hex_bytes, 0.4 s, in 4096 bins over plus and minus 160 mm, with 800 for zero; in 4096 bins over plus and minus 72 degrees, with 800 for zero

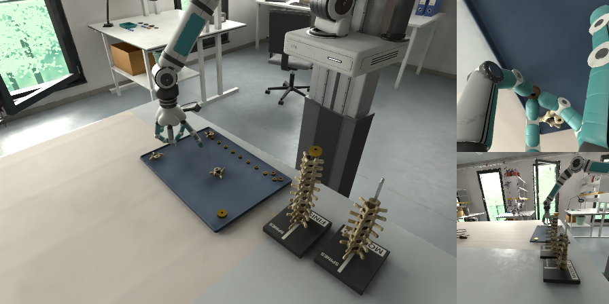R -209 593 893, 0 100 0, -55 0 -83, 13, tips 0 -14 132, 97 -32 141, 9 12 132, -9 11 132, -96 -31 142. Base. Camera 626, -1 59 81, 100 2 0

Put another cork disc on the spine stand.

84080978A800800800FFF8008008007E780780E80080080080080080083581981A800800800
